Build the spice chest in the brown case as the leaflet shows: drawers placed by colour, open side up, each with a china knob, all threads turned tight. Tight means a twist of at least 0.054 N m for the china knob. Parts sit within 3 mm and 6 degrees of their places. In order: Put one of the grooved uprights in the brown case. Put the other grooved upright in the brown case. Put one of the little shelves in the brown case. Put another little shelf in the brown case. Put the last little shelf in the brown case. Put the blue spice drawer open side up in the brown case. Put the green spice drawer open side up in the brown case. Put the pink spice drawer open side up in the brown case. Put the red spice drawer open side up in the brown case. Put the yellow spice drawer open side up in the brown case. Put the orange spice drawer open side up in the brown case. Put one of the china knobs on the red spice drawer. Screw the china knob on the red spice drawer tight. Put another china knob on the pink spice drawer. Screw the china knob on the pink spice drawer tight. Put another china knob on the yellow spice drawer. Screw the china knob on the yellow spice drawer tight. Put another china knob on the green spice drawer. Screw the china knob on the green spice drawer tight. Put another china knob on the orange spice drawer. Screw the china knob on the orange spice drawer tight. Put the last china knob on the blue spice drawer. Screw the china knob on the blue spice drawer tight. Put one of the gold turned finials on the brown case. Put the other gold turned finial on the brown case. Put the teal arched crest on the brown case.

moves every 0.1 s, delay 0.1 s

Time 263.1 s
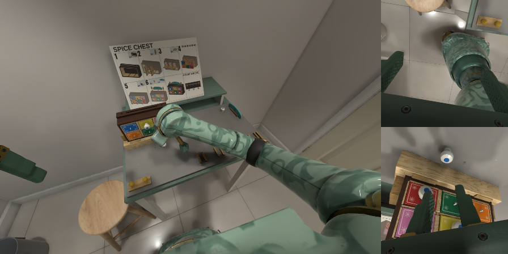C548 R470608335466586537450516415031e555589305 L419558269500600500596500526110e368515219 E484548

R508500500484494493500
R504500500491497497500
hold
hold
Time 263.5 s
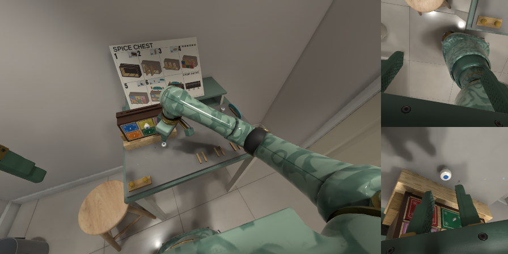C548 R474609335472595512460500408031e554583310 L419558269500600500596500526110e368515219 E484548

hold
R497510500500500499500
R493521501499499499500
R492525502
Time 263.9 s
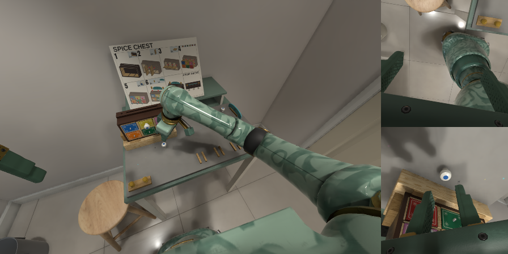C548 R474609335472595512460499409031e554584310 L419558269500600500596500526110e368515219 E484548

R493523502
R494522502
R494522501
R494523502
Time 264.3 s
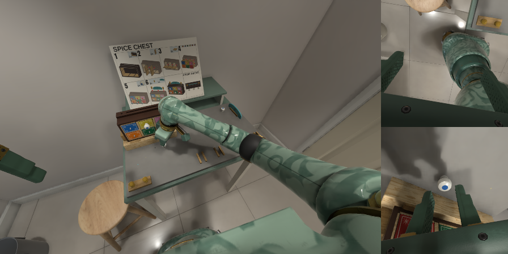C548 R470621336473596510460499408031e551588306 L419558269500600500596500526110e368515219 E484548

R495521502
R497512501
R499503500
hold
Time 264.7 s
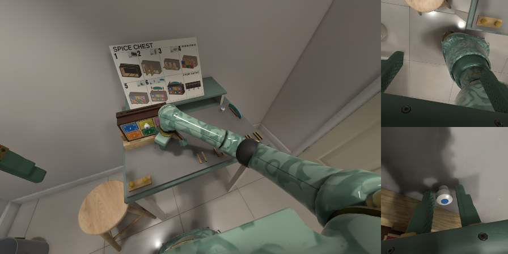C548 R468629337473596510460499408031e549590304 L419558268500600500596500526110e368515219 E484548

R500499500500500500469
R500500500
hold
hold
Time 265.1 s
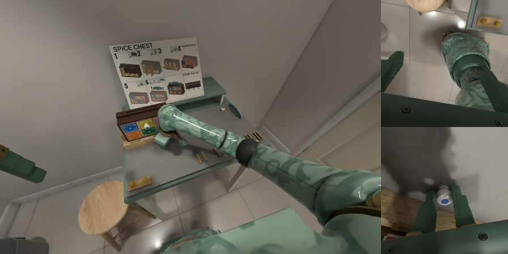C548 R468629337473596510460499408022e549590304 L419558269500600500596500526110e368515219 E484548

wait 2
R503489498
R506479497e504497503
R507475498501500500500
R505479498503498500500
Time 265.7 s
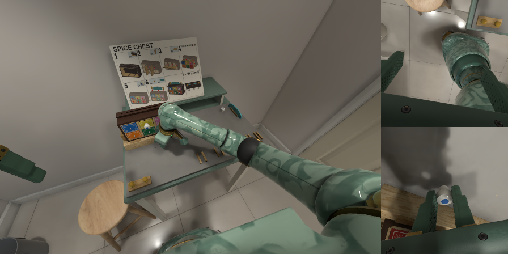C548 R469625336473596511460499408021e550590305 L419558269500600500596500526110e368515219 E484548

R501486498508492500500
R498492499513486499500
R495495498517480498500
R494496498519477497500
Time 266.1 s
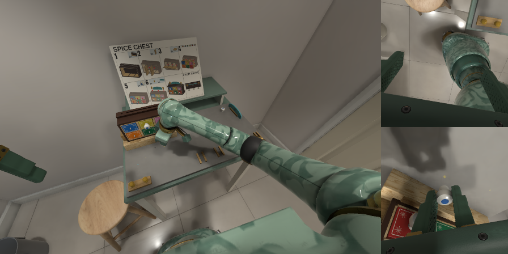C548 R470619336472595516468507406021e552589306 L419558269500600500596500526110e368515219 E484548

R493496498521476495500
R493495499522476494500
R493495499523476493500
R494496499523477492500
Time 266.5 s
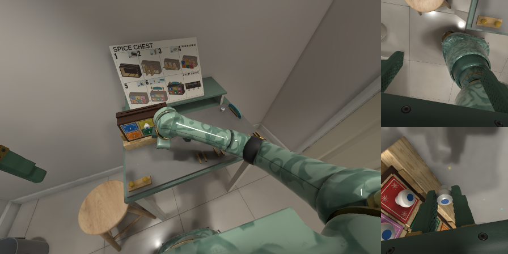C548 R467617335469588535506539408021e553589306 L419558269500600500596500526110e368515219 E484548

R494496499522478490500
R493496499522479488500
R493495500523480487500
R493496500523481487500
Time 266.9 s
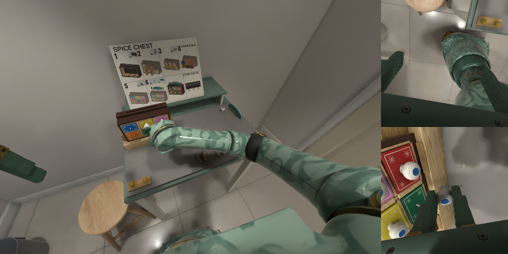C548 R464615335466578553541563434021e554587308 L419558269500600500596500526110e368515219 E484548

R494496500523481485500
R494496500523482484500
R493496500523484483500
R493497501523485482500
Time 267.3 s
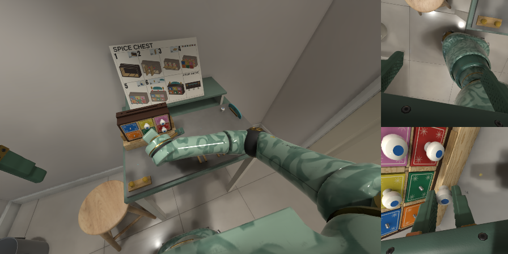C548 R461614335465565568569567472021e552583310 L419558269500600500596500526110e368515219 E484548

R493497501523486481500
R494497502523487479500
R494498502523488479500
R495499503522489478500e484487504
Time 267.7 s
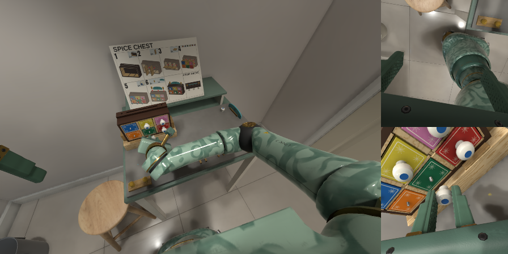C548 R458613335465549580588547509021e547579312 L419558269500600500596500526110e368515219 E484548

R495498503520491479500
R496498503518493481500
R498500502513495485500
R499500502509497489500
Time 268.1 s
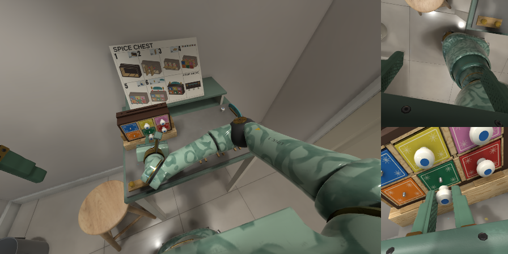C548 R457613337467534588594512531021e541575313 L419558269500600500596500526110e368515219 E484548

R500500501505498494500
R500499500
hold
hold
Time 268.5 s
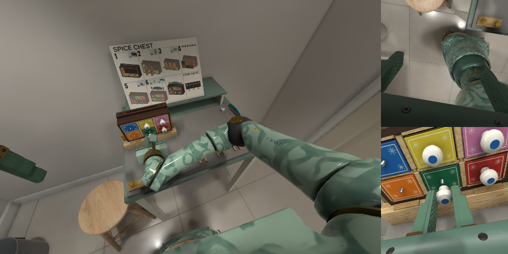C548 R456613338467530590594500535021e539574313 L419558269500600500596500526110e368515219 E484548

R499499502
R497499504
R497499506
R497500507
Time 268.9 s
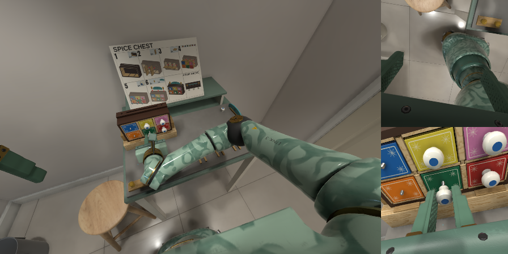C548 R455613339467530590594500535021e538574313 L419558269500600500596500526110e368515219 E484548

R498500507
R498500506
hold
hold
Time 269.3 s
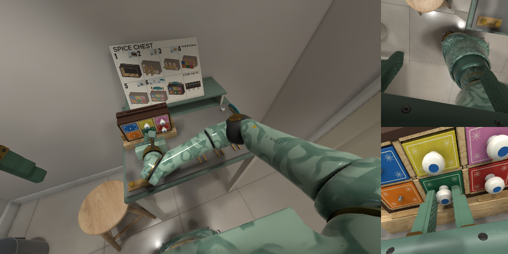C548 R454613342467530590594500535021e538572314 L419558269500600500596500526110e368515219 E484548

R500499500
hold
R500499500500500500506
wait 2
R500500501
